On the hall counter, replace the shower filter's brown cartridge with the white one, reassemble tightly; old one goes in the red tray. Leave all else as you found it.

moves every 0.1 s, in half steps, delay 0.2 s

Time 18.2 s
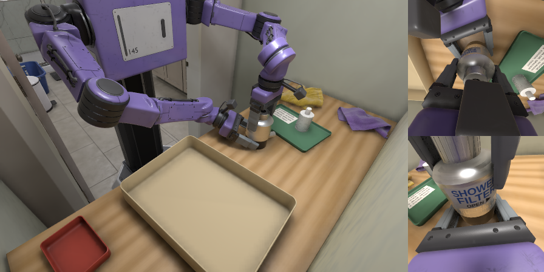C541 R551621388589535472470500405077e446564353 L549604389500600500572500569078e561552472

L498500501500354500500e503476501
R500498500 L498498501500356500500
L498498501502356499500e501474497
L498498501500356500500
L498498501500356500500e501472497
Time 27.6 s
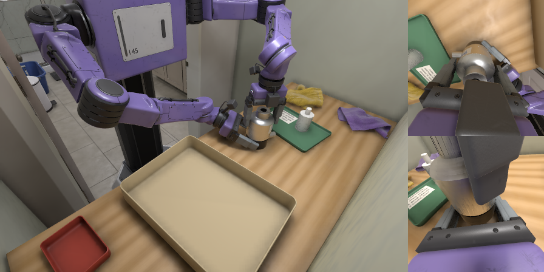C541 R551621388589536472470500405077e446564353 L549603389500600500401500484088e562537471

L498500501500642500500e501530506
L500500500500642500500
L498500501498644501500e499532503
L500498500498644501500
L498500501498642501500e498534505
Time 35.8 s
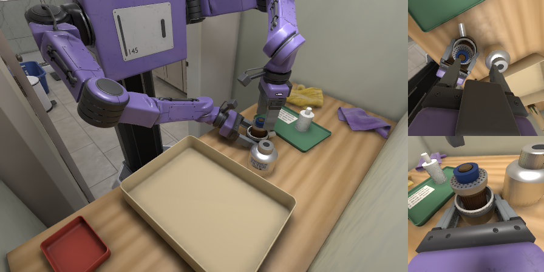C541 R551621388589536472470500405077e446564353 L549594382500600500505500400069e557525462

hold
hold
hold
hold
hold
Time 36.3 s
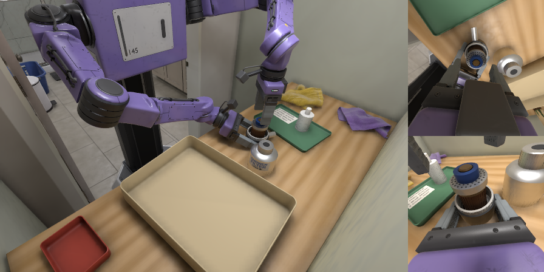C541 R551621388589536472470500405077e446564353 L549597389500600500505500400069e560525470

hold
L503518501
L503534501
L503548501
L502544499497500499500e504522498
L500530500e504522498
hold
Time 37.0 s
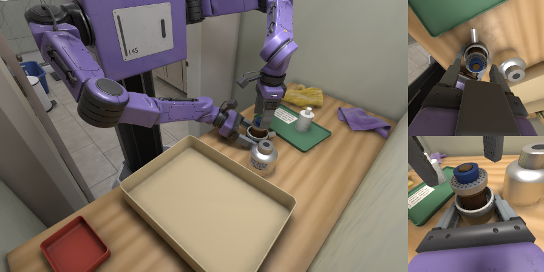C541 R551621388589536472470500405077e446564353 L550602389500600501505501400069e560527469

hold
hold
L498498501500500500479
hold
hold
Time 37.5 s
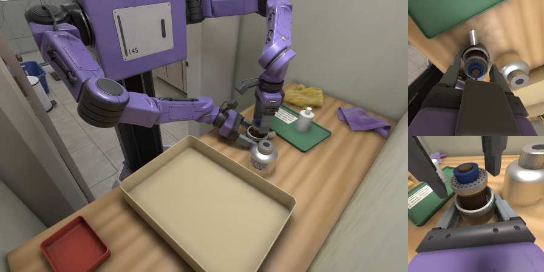C541 R551621388589536472470500405077e446564353 L550606389500600500505500400069e561530469

hold
L500496500500500500492
L500482500
L500464500
L501448497
L505446496
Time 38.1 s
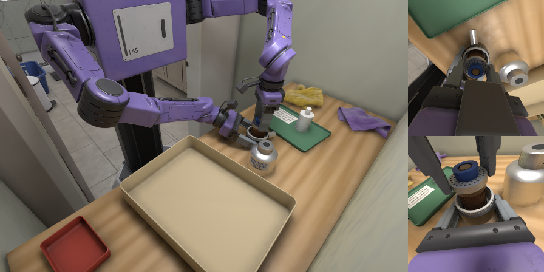C541 R551621388589536472470500405077e446564353 L550604389500600500505500400053e561530470

L522456481
L539474466e492500475
L550500456e493518466
L550522456
L545534463
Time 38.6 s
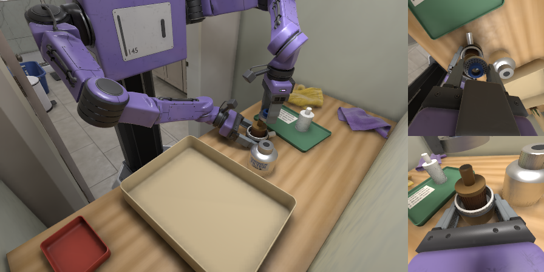C541 R551621388589536472470500405077e446564353 L554595385500600500505500400053e560525468

L535538470
L526538479
L520538482
L516538486
L514538487e496530482
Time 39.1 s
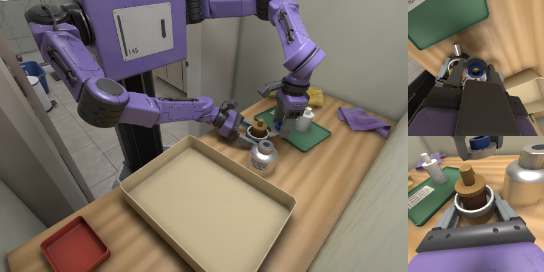C541 R551621388589536472470500405077e446564353 L562602378500600500505500400053e558531460

L509538491
L510538493
L506538495
L506540495
L503540496
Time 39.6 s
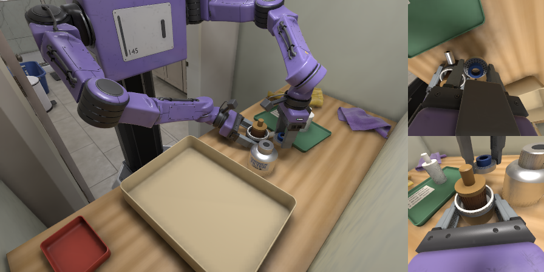C541 R551621388589536472470500405077e446564353 L565610375500600500505500400053e557536457

L504538498
L501538497
L502534499
L500532500
L500528500e498522501
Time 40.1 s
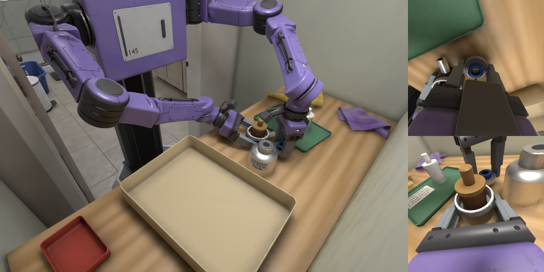C541 R551621388589536472470500405077e446564353 L567620374500600500505500400053e556540454

L500518500e499520498
Le500512500
hold
L498500501
hold
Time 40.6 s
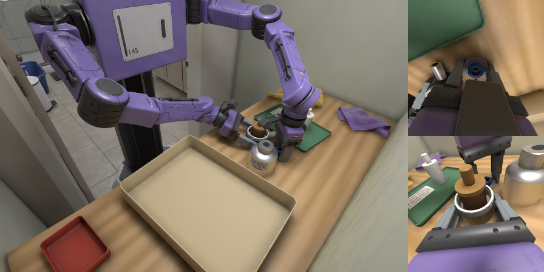C541 R551621388589536472470500405077e446564353 L567625374500600500505500400053e555544454

L498500501500500500514
hold
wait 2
L500496500
L499476503
L500452509
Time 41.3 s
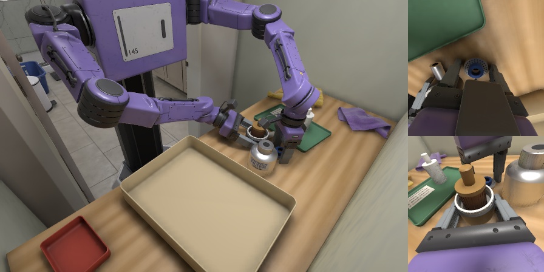C541 R551621388589536472470500405077e446564353 L567625374500600500505500400067e555544454

L501430530
L499420554500500500497
L482422566e528452573
L461426563e522456569
L431434546e511460548
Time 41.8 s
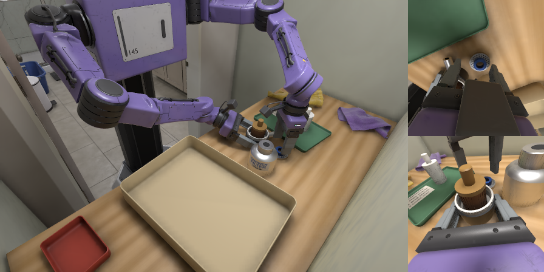C541 R551621388589536472470500405077e446564353 L567615378500600499505499400067e558537459

L415438527e502458528
L419446516e497462512
L439456511e496472506
L467472509
L485488505
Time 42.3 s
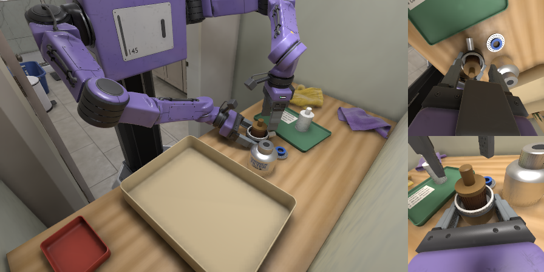C541 R551621388589536472470500405077e446564353 L554600388500600499505499400064e561528470

hold
hold
hold
L498500501
hold
hold
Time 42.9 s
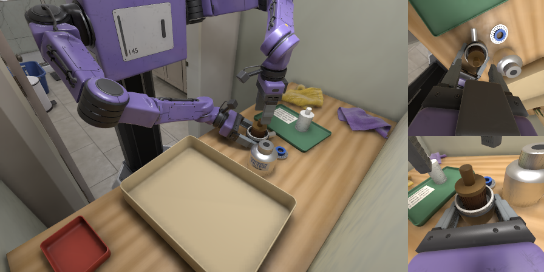C541 R551621388589536472470500405077e446564353 L549597389500600499505499400064e561526471

L497526499
L497552499502500499500
L497572499
L500568500e503534492
L500546500
hold
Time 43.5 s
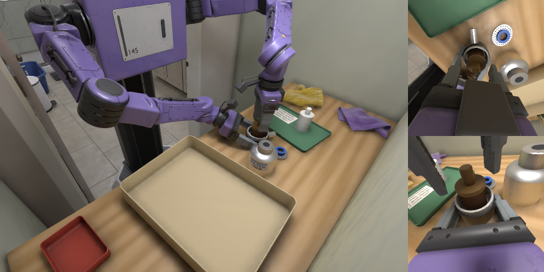C541 R551621388589536472470500405077e446564353 L549606389500600500505500400064e561528469

hold
hold
L498500501500500500460
L498500501500500500460
L498500501500500500460
L498500501500500500490
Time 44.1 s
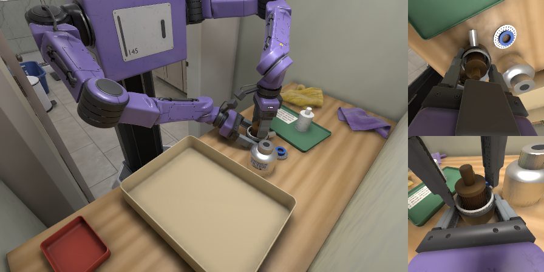C541 R551621388589536472470500405077e446564353 L549610389500600500505500400052e561532468

L500498500500500500490
R500502500 L500494500500500500490
R500504500 L500488500500504500500
R498506501 L498486501500516500500
L498484501500532500500
L500484500500544500500
L500486500500548500500e503506505
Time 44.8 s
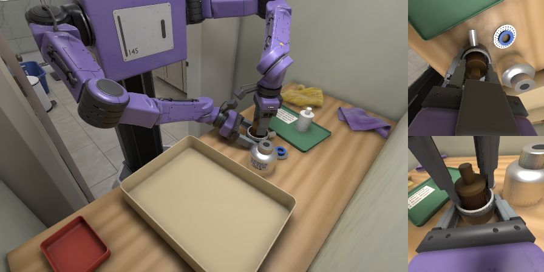C541 R551621388589535472470500405077e446564353 L549610389500600500502500400046e561531468

L499488498498548501500e503510507
L500490500500548500500e503512507
L500484500500550500500
L498482501500550500500
L497482499500550500500
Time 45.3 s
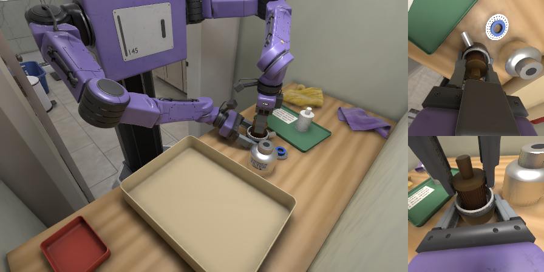C541 R551621388589535471469500405077e446564354 L549608389500600500469500405046e561533469

L497482499500550500500
L499482498501550502500e502508504
L499482498500548500500
L500480500498548501500
L500478500497546499500
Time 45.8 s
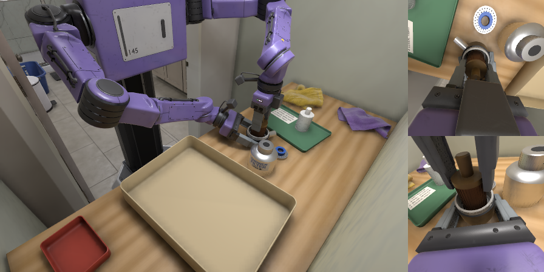C541 R551620388590534472470500405077e446564353 L549606389500600501436500423046e562534470

R497510499 L500466500498532501500
R500500500 L499470503
R500498500 L500466500
R500496500 L500468500e499488503
L500478500e499496498
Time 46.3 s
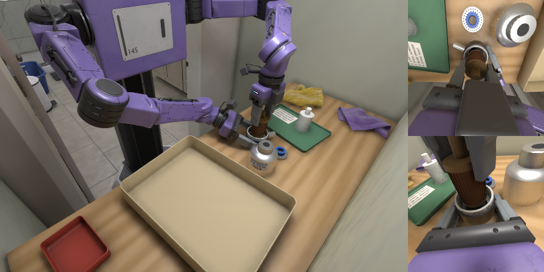C541 R551621388589535472470500405077e446564353 L549602389500600499417500444046e562533471

hold
hold
L498500501
hold
L498498501500502500500
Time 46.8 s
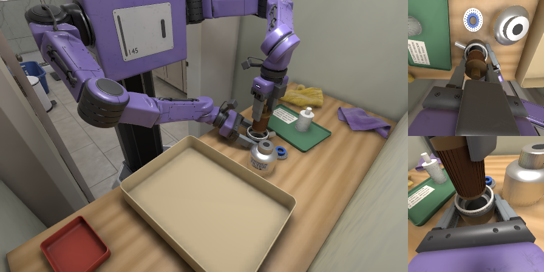C541 R551621388589536472470500405077e446564353 L549597389500600500417500444046e562532471

L499492498500508500500
L497486493499516498500
L494480483499526498500
L489478472500536500500
L484478457500542500500e488504455
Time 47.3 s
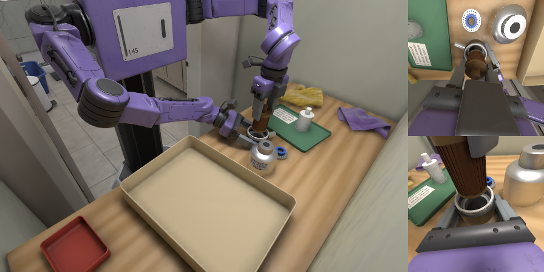C541 R551621388589536472470500405077e446564353 L549596388500600500414500449046e562532471

L478478449500542500500e483506446
L469484444499542498500
L462486447499542498500
L452494454500542500500
L447500463500542500500
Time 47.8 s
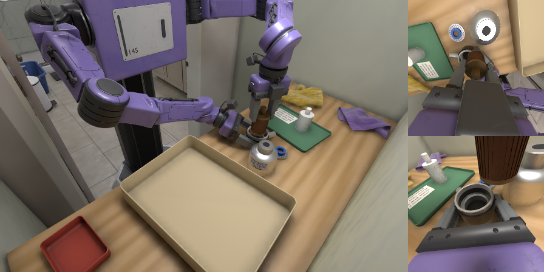C541 R551621388589536472470500405077e446564353 L546592379500600500403500474046e559532462

L442512476500542500500e485516469
L442522485498542501500e490524478
L442534494498544501500e492534479
L448542498498544501500
L456550501500542500500
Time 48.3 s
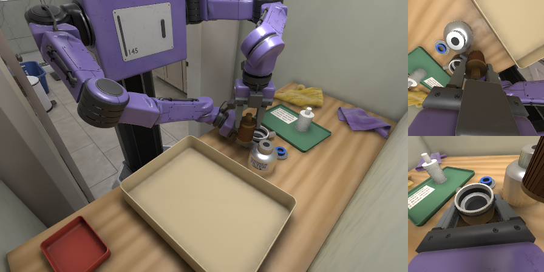C541 R551621388589536472470500405077e446564353 L533594371500600500400500510046e555534453

L466558503500542500500
L477556502500542500500
L486552502500542500500e496542497
L494542501500542500500
L496534502500542500500
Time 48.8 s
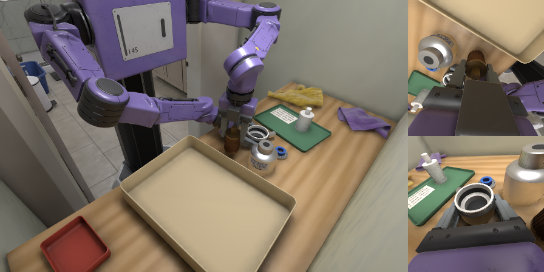C541 R551621388589536472470500405077e446564353 L525605371500600500409500542046e553542450

L498524501500536500500
L500518500500526500500
L500512500500514500500
hold
hold
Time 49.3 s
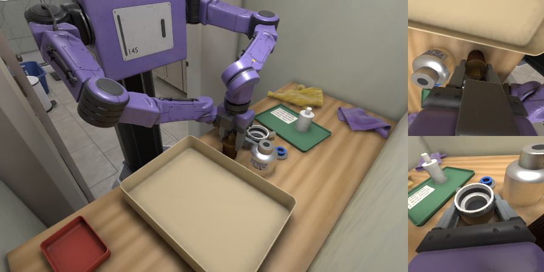C541 R551621388589536472470500405077e446564353 L524612371500600500424500564046e553548450

hold
L501500502500500500519
hold
hold
L498500501
L498486501
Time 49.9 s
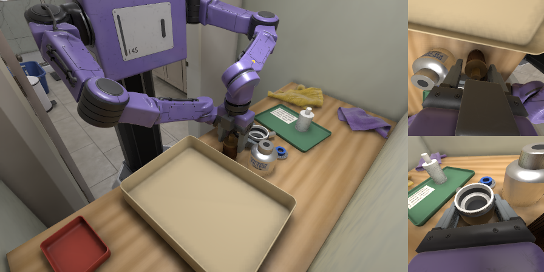C541 R551621388589536472470500405077e446564353 L525612371500600500424500566065e553548450

L498460501e503484501
L511438499e504476505
L528430502
L560440505500502500475
L592458512
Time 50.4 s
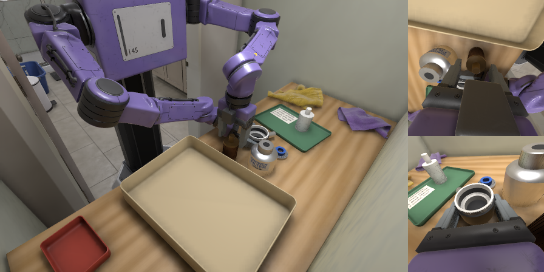C541 R551621388589536472470500405077e446564353 L525606372500600500424500565065e553546450

L618474520500500500500e524496546
L628486532e526502550
L627492544e526508559
L621496555e525508561
L618498566e524506569
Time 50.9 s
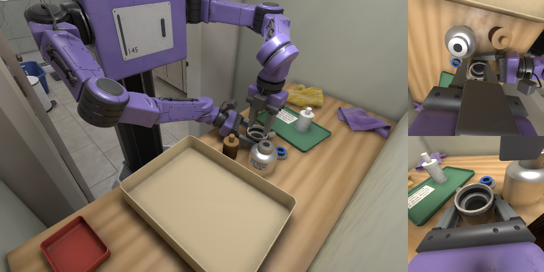C541 R551621388589536472470500405077e446564353 L547598376500600500425500566040e557542458

L613504575e521508572
L611504580e518504576
L606504583e515502573
L604502584e511504566
L603500582e507506561
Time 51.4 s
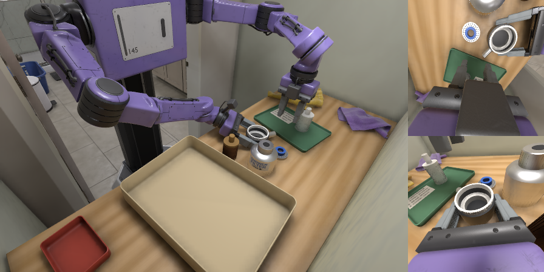C541 R551621388589536472470500405077e446564353 L570598389500600499425500566040e562544473

L597498574
L583496558
L556496538
L529498519
hold
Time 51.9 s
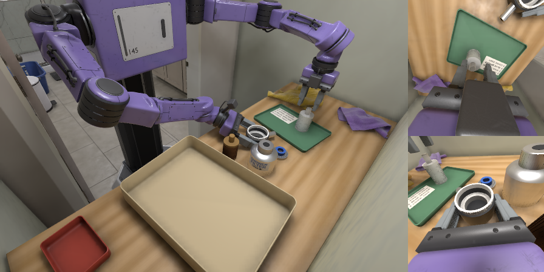C541 R551621388589536472470500405077e446564353 L594598407500600499425500566040e564544485

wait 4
L499498498
hold
hold
hold
L500518500
L500536500
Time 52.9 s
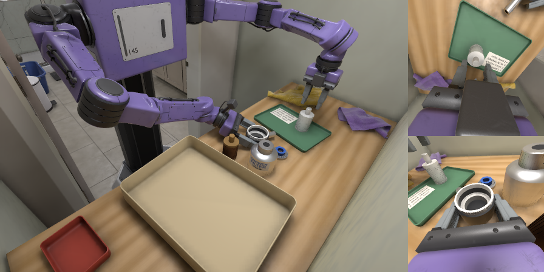C541 R551621388589536472470500405077e446564353 L596598408500600500425500566040e564544486

L500550500
L500546500
L498530501
hold
hold
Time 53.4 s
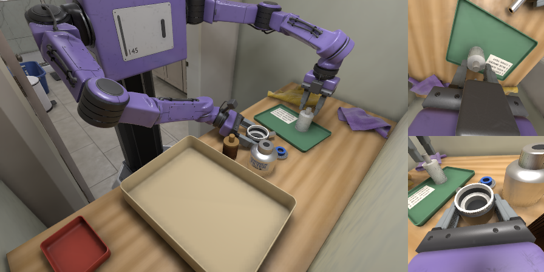C541 R551621388589536472470500405077e446564353 L596605408500600500425500566040e564546486

hold
L500498500500500500460
hold
hold
hold
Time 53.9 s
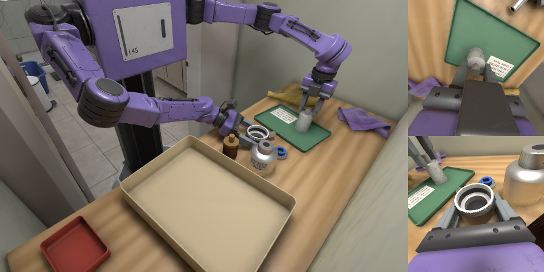C541 R551621388589536472470500405077e446564353 L596607408500600500425500566025e564547486

L497496499e500504500
L487480495
L473464489
L444448476
L416448467e500484491
L394452457
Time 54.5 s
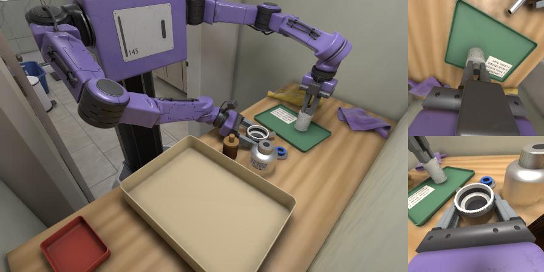C541 R551621388589536472470500405077e446564353 L595604407500600500425500566016e564546486

L386460455
L385468453
L385472453e496484460
L382480452e496490453
L387488454e491494449
